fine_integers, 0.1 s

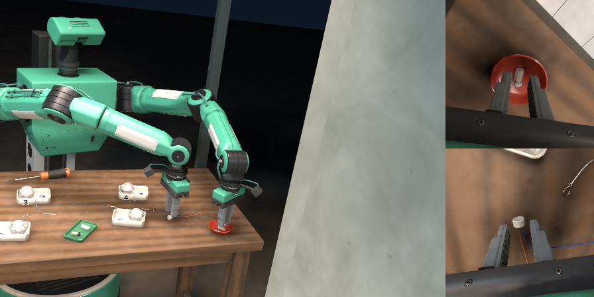R 670 128 34, -1 0 -100, -100 8 1, 27. L 799 246 38, 0 1 -100, 25 -97 -1, 22. Base. Camera 1777 -628 787, -72 60 -36, 59 79 15
66972,12841,3410,21304,-23024,-58,2689,79869,24621,3850,-31107,-3898,17,2195,0,0,0

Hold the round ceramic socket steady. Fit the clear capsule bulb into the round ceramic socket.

66974,12777,2296,21313,-23030,-45,2689,79816,24592,2712,-31108,-3901,11,2195,7,-2,2
